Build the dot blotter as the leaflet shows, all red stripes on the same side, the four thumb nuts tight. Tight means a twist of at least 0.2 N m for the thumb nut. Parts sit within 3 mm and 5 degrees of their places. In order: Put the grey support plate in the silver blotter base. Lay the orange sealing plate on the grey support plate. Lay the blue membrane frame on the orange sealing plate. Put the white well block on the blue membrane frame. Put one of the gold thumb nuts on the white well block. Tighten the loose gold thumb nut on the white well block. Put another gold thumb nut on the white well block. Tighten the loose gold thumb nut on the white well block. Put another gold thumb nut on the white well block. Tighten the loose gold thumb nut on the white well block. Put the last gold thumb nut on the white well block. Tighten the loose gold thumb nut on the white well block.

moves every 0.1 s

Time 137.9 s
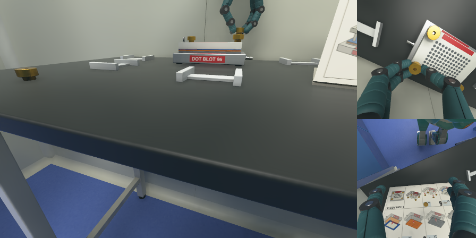C525 R573448245500600500423500564126t500425646i512574647m488574647e616417191 L542490378500600499401500488016t500516645i512482646m488484646e476437342 E540525

hold
L500499500
hold
L500500501
L501501502
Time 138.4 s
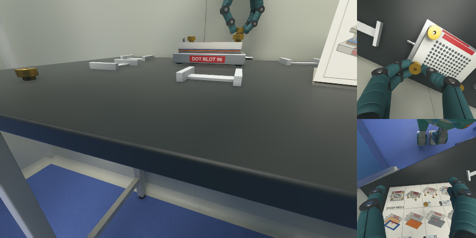C525 R573448245500600500423500564126t500425646i512574647m488574647e616417191 L542490378500600500401500489016t500516645i512482647m488484646e476437342 E540525

L501501504
L501501505501500500500
L501502504
L501503503
L500505502
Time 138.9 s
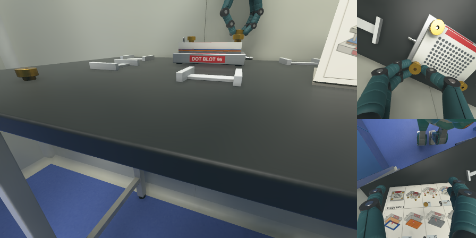C525 R573448245500600500423500564126t500425646i512574647m488574647e616417191 L542491380500600501401500489016t500516645i512482647m488484646e477438342 E540525

L500506500
L500506500
L500505500
L500504500
L500503500
